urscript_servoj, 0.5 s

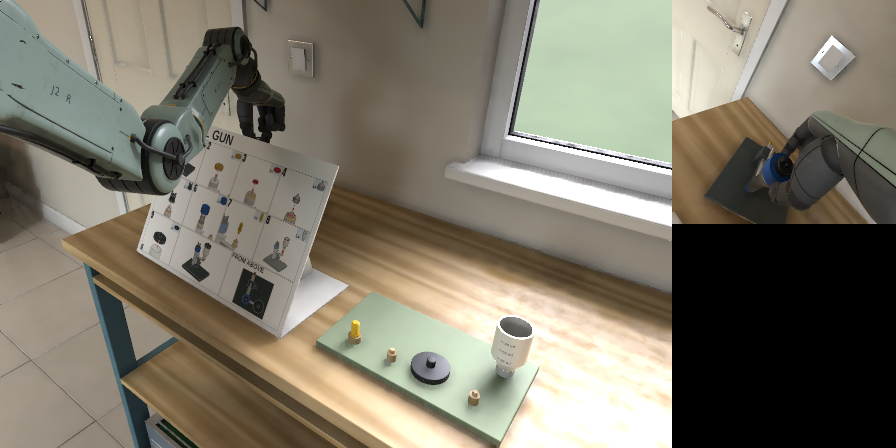R joints -34 44 67 -8 -74 12, 719 429 180, 1 0 -100, 93 38 1, 26, tips 17 24 149, 21 85 150, 8 54 83, -13 51 74. Torso joints 692. Camera 85 -442 565, 62 61 -49, 71 -71 2
servoj([-0.6019, 0.7695, 1.1675, -0.1365, -1.2935, 0.2107])
rq_move(198)
set_thumb([0.017, 0.024, 0.149])
set_index([0.021, 0.085, 0.150])
set_middle([0.008, 0.054, 0.083])
set_ring([-0.013, 0.051, 0.074])
set_torso([0.692])

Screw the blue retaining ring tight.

servoj([-0.6028, 0.7711, 1.1671, -0.1374, -1.2953, 0.2121])
rq_move(190)
set_thumb([0.004, 0.024, 0.149])
set_index([0.034, 0.086, 0.150])
